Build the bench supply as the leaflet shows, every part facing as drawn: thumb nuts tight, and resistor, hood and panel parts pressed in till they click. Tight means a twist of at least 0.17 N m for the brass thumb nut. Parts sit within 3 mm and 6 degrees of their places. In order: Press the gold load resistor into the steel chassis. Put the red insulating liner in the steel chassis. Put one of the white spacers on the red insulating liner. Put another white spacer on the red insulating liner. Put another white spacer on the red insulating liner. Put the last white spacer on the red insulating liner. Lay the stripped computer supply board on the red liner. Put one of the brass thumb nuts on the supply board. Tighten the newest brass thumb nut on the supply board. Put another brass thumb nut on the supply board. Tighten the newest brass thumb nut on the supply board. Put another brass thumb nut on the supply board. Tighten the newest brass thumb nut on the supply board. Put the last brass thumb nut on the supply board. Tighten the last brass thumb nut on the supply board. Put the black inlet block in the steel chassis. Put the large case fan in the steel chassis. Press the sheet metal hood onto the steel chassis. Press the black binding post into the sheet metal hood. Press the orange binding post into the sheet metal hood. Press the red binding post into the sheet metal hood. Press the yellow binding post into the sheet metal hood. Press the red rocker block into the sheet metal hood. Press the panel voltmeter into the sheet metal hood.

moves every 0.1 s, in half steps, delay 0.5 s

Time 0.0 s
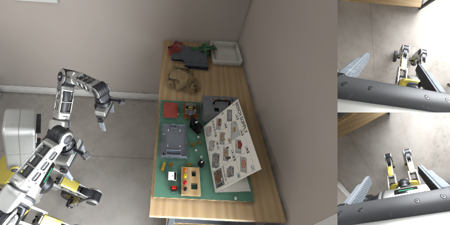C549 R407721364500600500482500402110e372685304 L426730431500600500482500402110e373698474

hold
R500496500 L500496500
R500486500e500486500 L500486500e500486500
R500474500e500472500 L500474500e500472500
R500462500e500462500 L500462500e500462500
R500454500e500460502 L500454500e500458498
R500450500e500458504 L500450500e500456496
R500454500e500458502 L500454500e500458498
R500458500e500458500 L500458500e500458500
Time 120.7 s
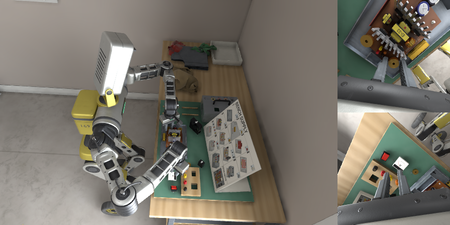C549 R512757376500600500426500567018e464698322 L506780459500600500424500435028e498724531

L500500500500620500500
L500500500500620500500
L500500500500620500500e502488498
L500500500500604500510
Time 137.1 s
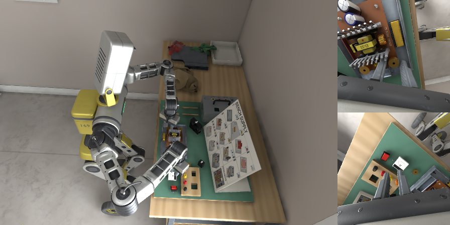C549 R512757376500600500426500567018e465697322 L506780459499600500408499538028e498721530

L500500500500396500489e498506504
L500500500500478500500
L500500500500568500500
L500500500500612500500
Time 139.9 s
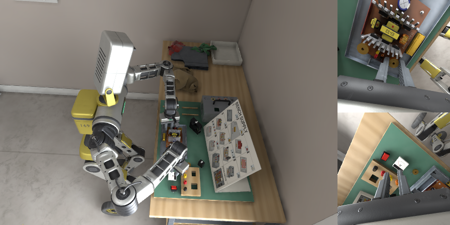C549 R512757376500600500426500567018e465697322 L506780459500600499400500500023e498721531

L500500498500380500500
L500500500500380500500
L500500500500380500500
L500500500500380500500
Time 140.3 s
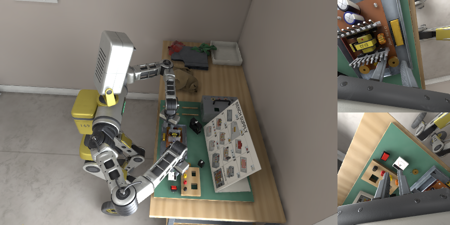C549 R512757376500600500426500567018e465697322 L506780459499600500408499538029e498721531

L500500500500394500488e498508502
L500500500500474500500
L500500500500562500500
L500500500500604500500
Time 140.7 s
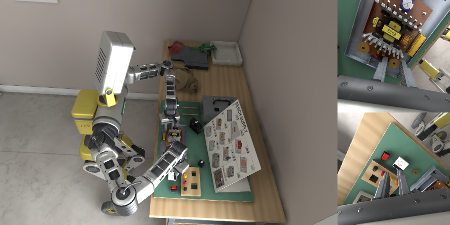C549 R512757376500600500426500567018e465697322 L506780459500600500412500453029e498722531

L500500500500610500500e502488502
L500500500500610500500
L500500500500612500500
L500500500500612500495
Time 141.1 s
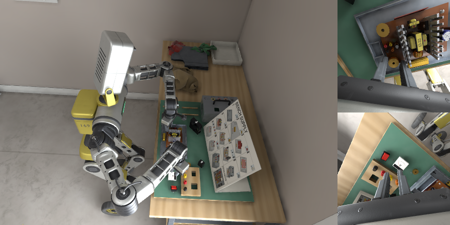C549 R512757376500600500426500567018e465697322 L506780459500600500439500421029e498723531

L500500500500604500500e502488498
L500500500500564500500
L502500500500524500500
hold
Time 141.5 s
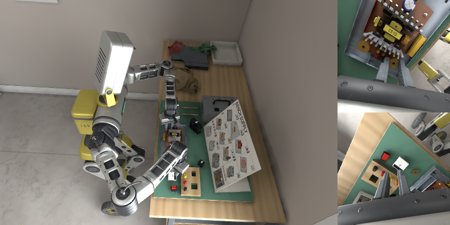C549 R512757376500600500426500567018e465697322 L506780459500600500400500491022e498721531

hold
hold
hold
L502500500500454500510
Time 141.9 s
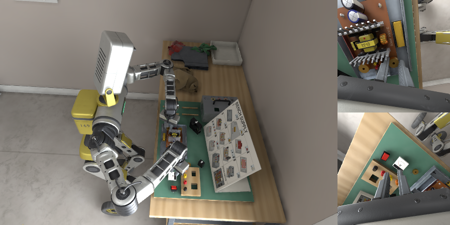C549 R512757376500600500426500567018e465697322 L506780459499600500413500549022e498720530

L502500500500408500507
L500500500500390500500
L498500502502388500500e500502500
L498500502502388500500
L500500500500388500500
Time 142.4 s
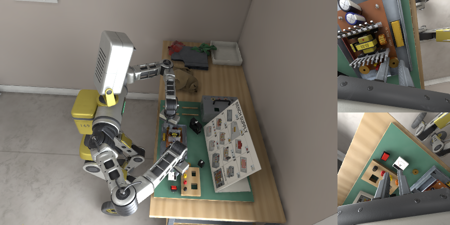C549 R512757376500600500426500567018e465697322 L506780459499600500408499538032e498720531

L500502500500388500500
L500500500500404500488
L500500500500484500500
L500500500500572500500e502488498
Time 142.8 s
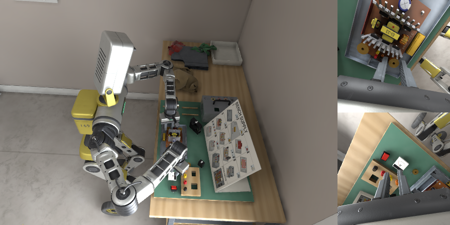C549 R512757376500600500426500567018e465697322 L506780459500600500409500458029e498721531

L500500500500614500500
L500500500500620500500
L500500500500620500494
L500500500500620500500
